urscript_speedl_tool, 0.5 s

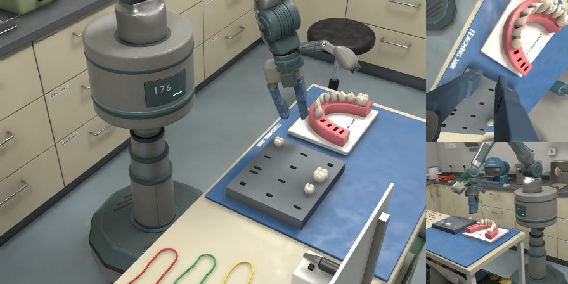R 217 771 1116, 28 96 -7, 92 -29 -26, 29. Base. Camera 1767, 0 61 79, 100 0 0

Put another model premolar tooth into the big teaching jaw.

speedl(in_tool([-0.099, -0.066, 0.023, -0.04, -0.16, 0.54]), a=5)
rq_move(172)
set_base([0.000, 0.000, 0.000])
